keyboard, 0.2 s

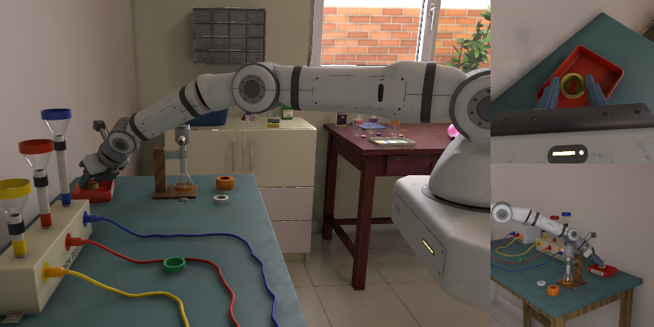R -422 350 1080, -60 67 43, 58 0 81, 40. Camera 398, 0 26 96, 100 -1 0

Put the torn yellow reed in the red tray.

> d1 f14 x2
